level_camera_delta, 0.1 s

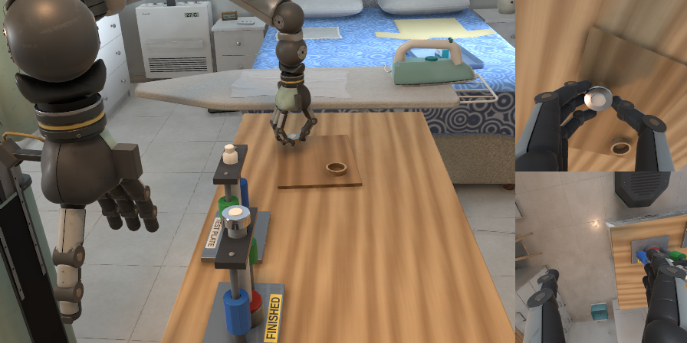R -181 333 451, 0 100 0, 19 0 98, 126, tips 0 -75 145, 23 74 147, 0 74 147, -23 74 147. L 64 585 1280, 1 100 0, 97 -1 23, 33, tips 0 23 144, 23 -23 146, 0 -28 147, -23 -13 143. Base. Camera 1494, -3 47 88, 100 6 0

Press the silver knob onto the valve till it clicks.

R499500500500500500500i500500500m500500500r500500500 L493458483500491499485t500488497i500509498m500516496r500498501 B500500500
